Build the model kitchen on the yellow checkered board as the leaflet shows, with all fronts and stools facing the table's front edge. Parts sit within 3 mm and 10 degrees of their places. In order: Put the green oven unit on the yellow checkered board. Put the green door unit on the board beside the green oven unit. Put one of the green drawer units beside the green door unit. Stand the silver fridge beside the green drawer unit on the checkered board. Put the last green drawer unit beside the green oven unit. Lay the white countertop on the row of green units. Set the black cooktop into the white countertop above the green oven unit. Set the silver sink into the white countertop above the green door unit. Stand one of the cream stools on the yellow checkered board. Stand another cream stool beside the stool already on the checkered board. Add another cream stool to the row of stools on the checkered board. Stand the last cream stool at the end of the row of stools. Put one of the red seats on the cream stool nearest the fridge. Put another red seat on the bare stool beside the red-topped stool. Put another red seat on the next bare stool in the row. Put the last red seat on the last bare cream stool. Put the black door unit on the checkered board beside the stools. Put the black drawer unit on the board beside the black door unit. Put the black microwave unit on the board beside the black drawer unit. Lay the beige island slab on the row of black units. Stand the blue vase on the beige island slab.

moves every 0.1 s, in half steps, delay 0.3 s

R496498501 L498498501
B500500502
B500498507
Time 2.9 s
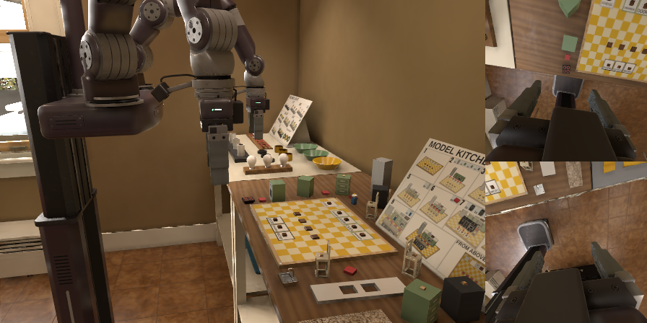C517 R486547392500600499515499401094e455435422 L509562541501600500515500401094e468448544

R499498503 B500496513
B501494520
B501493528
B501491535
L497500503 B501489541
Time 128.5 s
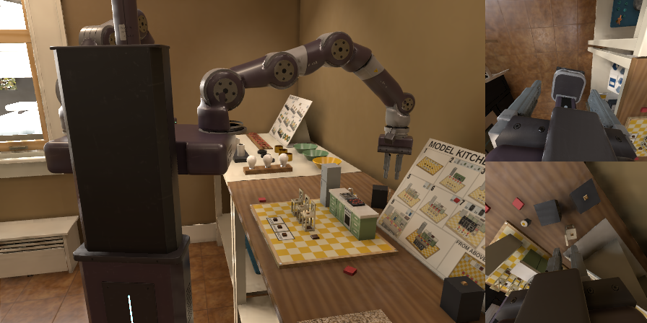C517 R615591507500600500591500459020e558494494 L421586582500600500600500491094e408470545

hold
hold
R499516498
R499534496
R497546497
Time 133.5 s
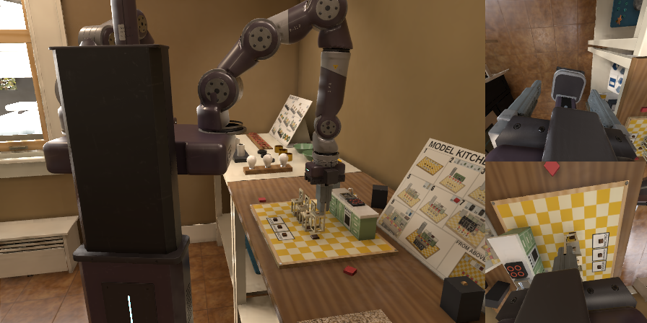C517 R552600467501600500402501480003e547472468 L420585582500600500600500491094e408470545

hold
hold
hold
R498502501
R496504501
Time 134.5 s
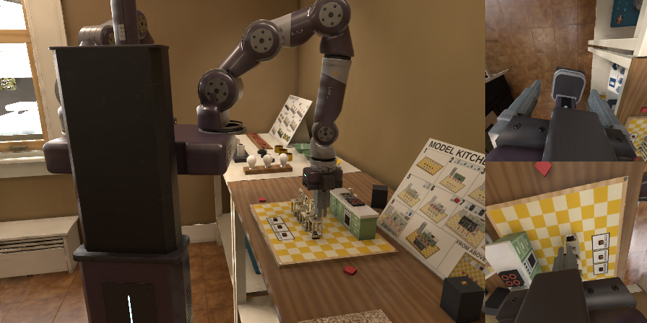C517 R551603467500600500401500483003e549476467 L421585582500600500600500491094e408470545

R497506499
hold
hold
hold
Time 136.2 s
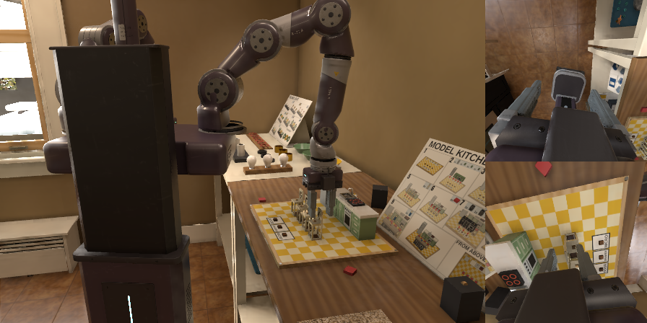C517 R551602466501600500401501483040e548475467 L421585582500600500600500491094e408470545

R467488558500464500500
R456496581500452500500
R445498598500442500500e479500597
R441498603501436502500e462500602 Le499504498
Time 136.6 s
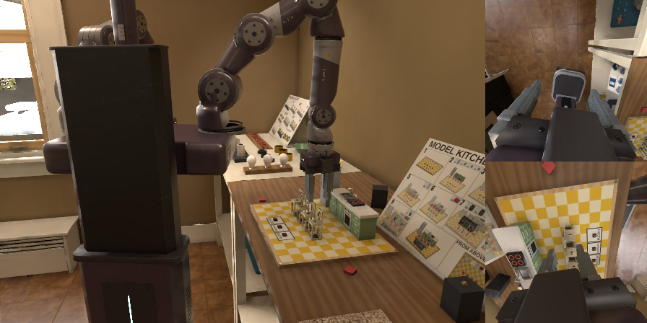C517 R549592470501600500403501475040e542465471 L420585582500600500600500491094e408470545

R440498606503434501500
R442498605503434501500
R442504605503434501500
R444512605503434501500
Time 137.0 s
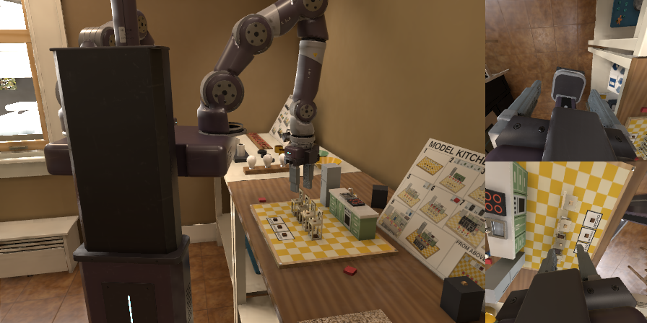C517 R539592490501600499421500439040e537465490 L421586582500600500600500491094e408471544

R444532607503436501500
R444556605503436501500
R449574596503440501500
R456580586503446501500
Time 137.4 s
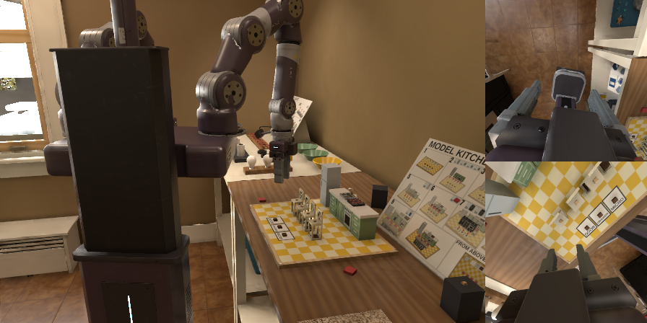C517 R528593514501600500458500409040e526466513 L421585582500600500600500491094e408471544

R464574568503458501500
R474562547503470501500
R485542524503484501500
R493526511503492501500
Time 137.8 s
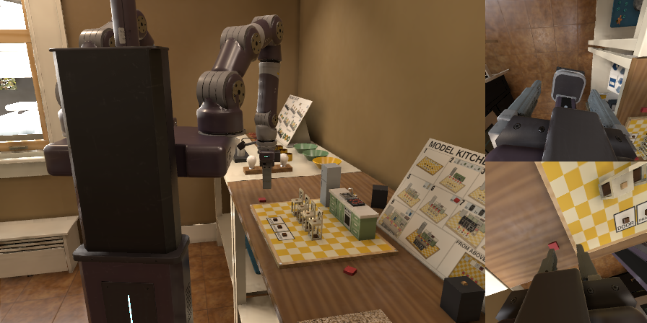C517 R517607535501600499500499400040e516480535 L420586582500600500600500491094e408470544

R499512503
R500502500502500499500
hold
R497498499
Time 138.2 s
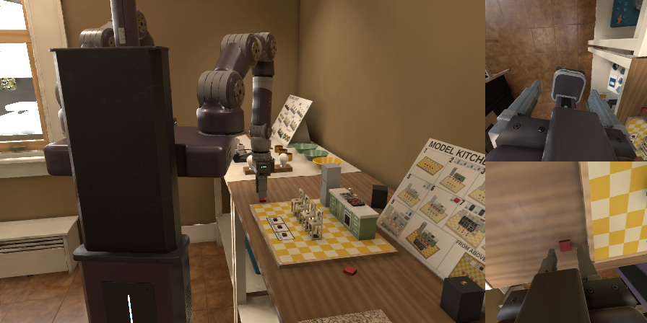C517 R514617542500600500514500401040e513490542 L420586582500600500600500491094e408470544

hold
hold
hold
R499506498
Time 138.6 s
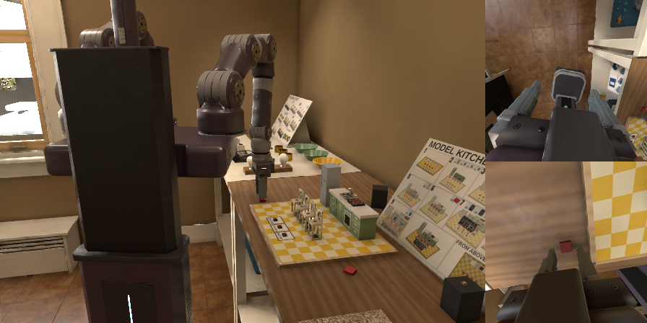C517 R514618542501600501514500401040e513491542 L420586582500600500600500491094e408470544

R497516499
R497520499
R499518498
R499512498
R499506498
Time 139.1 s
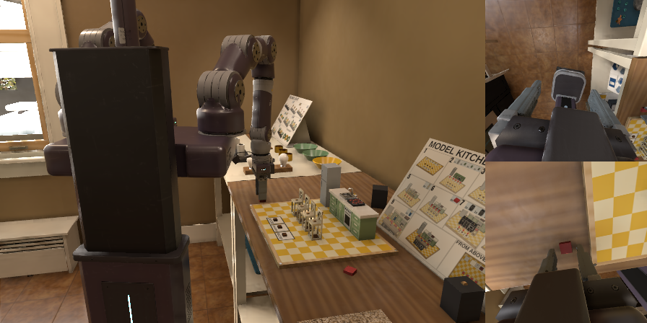C517 R514620542501600501514501401040e513493543 L420585582500600500600500491094e408470544

hold
hold
R497498499500500500471
hold
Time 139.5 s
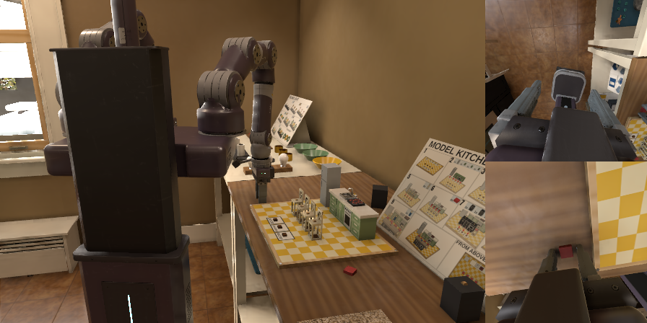C517 R514623542501600501514500401040e514496544 L420586582500600500600500491094e408470544

hold
hold
hold
hold
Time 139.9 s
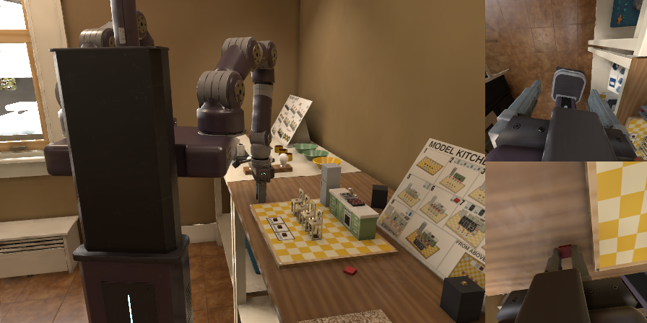C517 R513623542501600501514500401023e514496544 L420586582500600500600500491094e408470544

R504484492
R509466484
R522438465
R535420443500498500500
R551416423
R560426407
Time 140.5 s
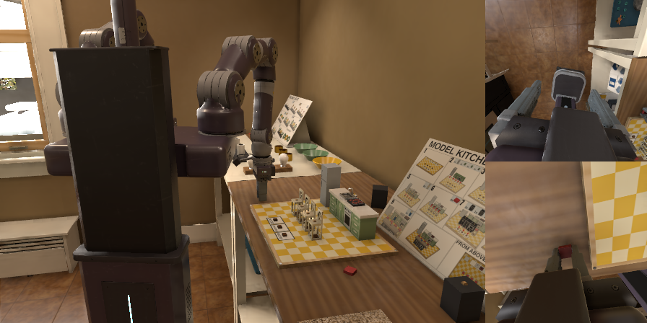C517 R515620541501600501514501401023e515493542 L420586582500600500600500491094e408470544

R563452402497498499500
R560478405
R552492420
R541498437
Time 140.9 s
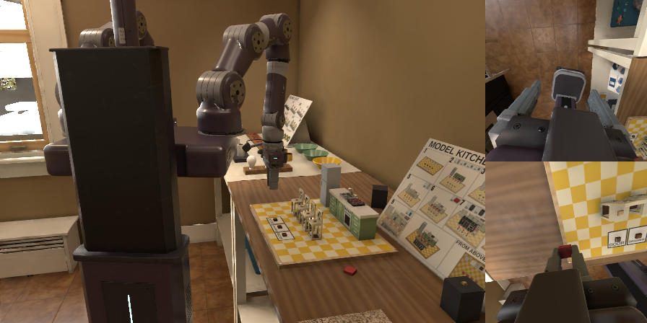C517 R525603526500600502515502401023e525476525 L420585582500600500600500491094e408470544

R527508457497498499500
R515516471
R505520485499500498500
R501518496
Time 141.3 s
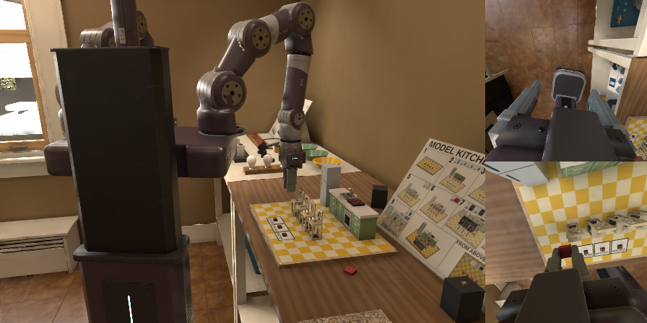C517 R536600509501600501516501401023e536473508 L421585582500600500600500491094e408471544

hold
hold
hold
hold
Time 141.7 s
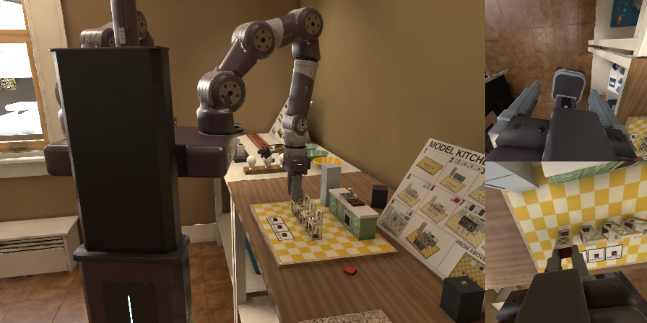C517 R538605505501600501517500401023e540478506 L421586582500600500600500491094e408471544

hold
R502502499
R504506499
R504508499
R499508498
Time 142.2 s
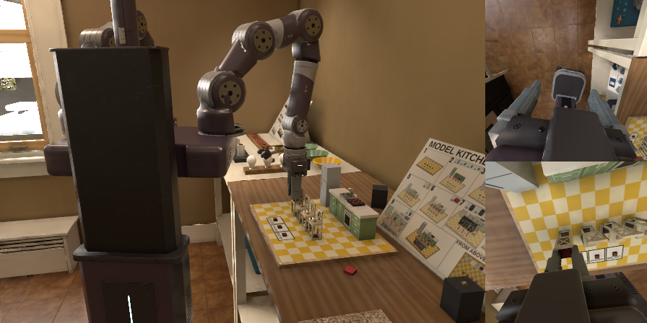C517 R538605505501600501517500401023e540478506 L421585582500600500600500491094e408471544

R497506499
R497504499
R499502498
R499500498
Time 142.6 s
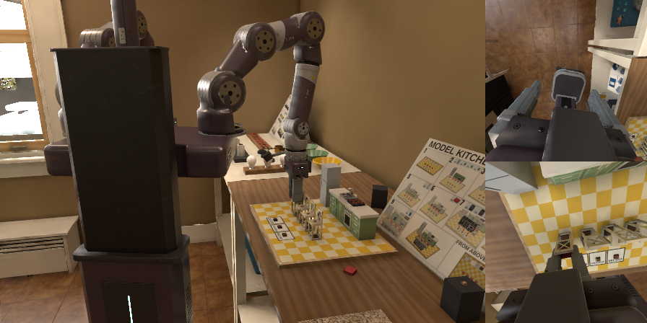C517 R539607505501600501517500401023e542480506 L421585582500600500600500491094e408471544

hold
hold
R497498499500500500513
hold
hold
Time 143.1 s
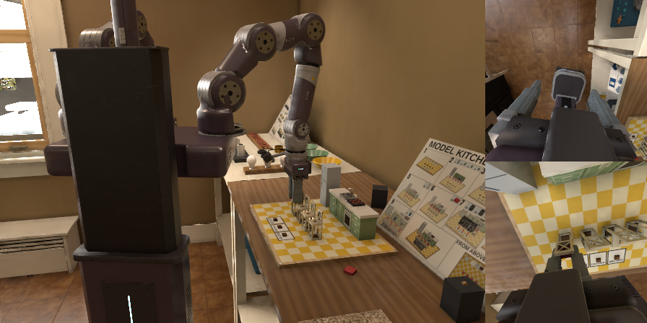C517 R539608505501600501517500401023e542481507 L421585582500600500600500491094e408471544

hold
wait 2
R499484498500500500504
R499466498
R497444499
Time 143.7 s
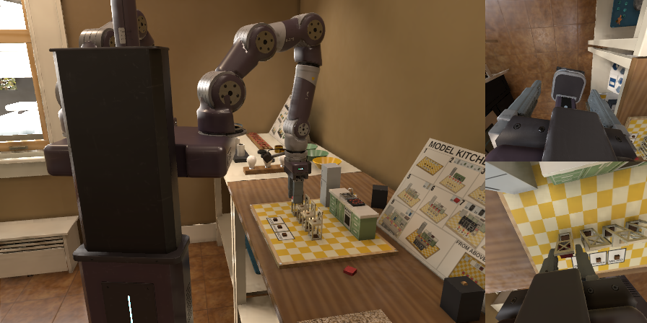C517 R539608505501600500517500401036e542481507 L421586582500600500600500491094e408471544

R497432499
R498442505
R498464513500500500500
R502482535500502500500
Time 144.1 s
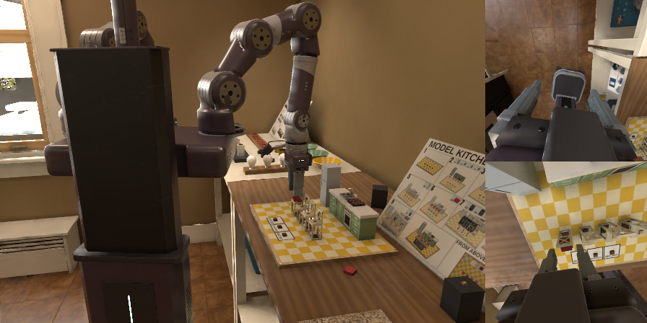C517 R539599505501600500517500401040e538474505 L421586582500600500600500491094e408471544

R505494556
R508498559500502500500e504500547 Le499500498
R512496551500504500500
R512496547
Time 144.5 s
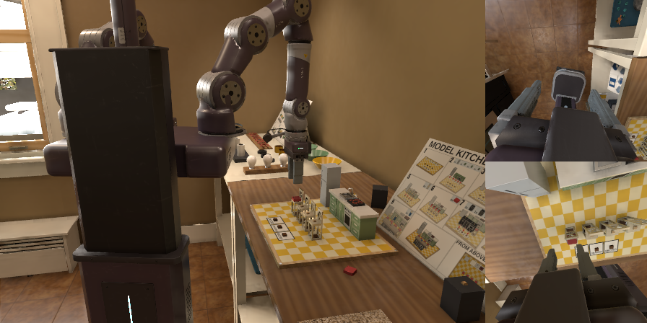C517 R540592511502600501516500401040e532466505 L420585582500600500600500491094e408471544

R512498545
R519496555499502498500
R534500577499504498500
R550514593502506499500
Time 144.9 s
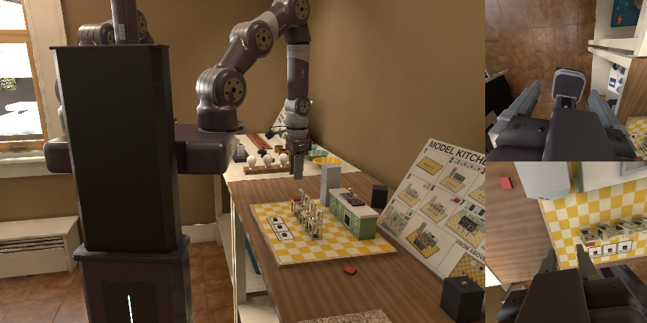C517 R542593522501600501514501401040e532466513 L421586582500600500600500491094e408471544

R563538594503506501500
R575560586503506501500
R581576573502506499500
R580580559
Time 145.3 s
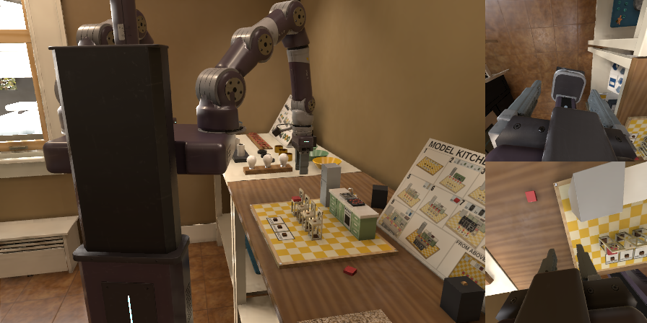C517 R551595538501600500511500401040e531470520 L420586582500600500600500491094e408471544

R570572543502504499500
R555556529
R536536517503502497500
R520520508
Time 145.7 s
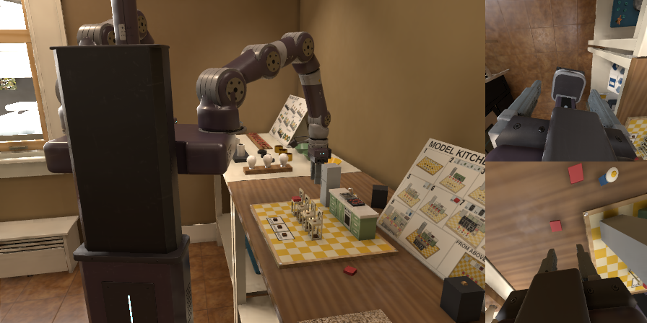C517 R568610553500600500508500400040e539491528 L421585582500600501600500491094e408471544

R507508502
hold
hold
hold
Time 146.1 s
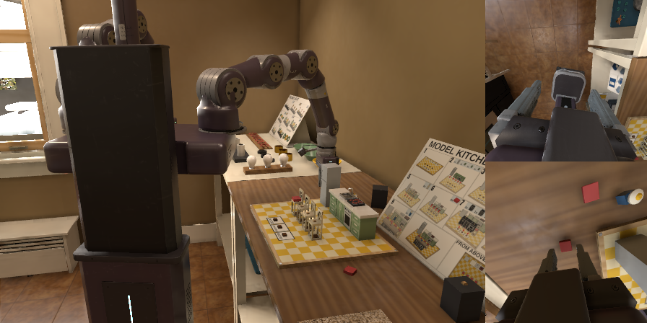C517 R575618556500600500506500400040e543504529 L421585582500600500600500491094e408470544

hold
R499506498
R499512498
R499516498
R499516498
R497512499
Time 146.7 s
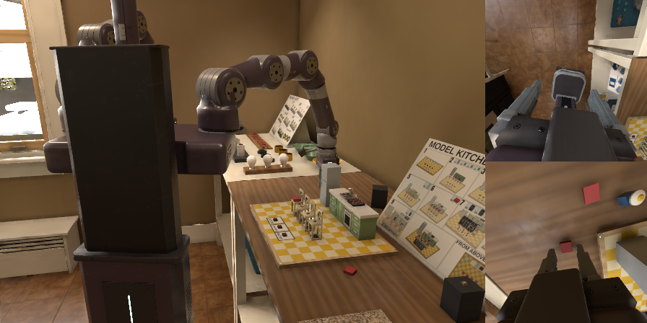C517 R575618556501600501506501400040e543505529 L421585582500600500600500491094e408471544

R497506499
hold
hold
R499498498500500500471
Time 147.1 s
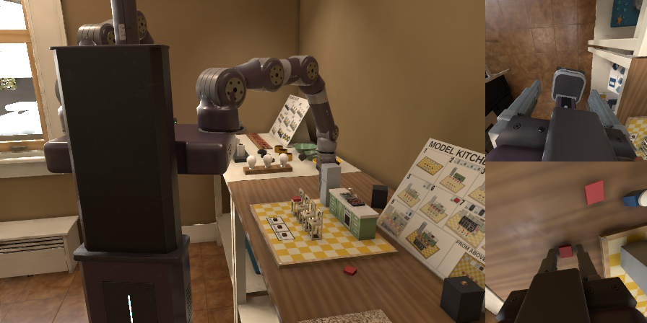C517 R575622556501600500506500400040e544508529 L421586582500600500600500491094e408471544

hold
hold
hold
hold
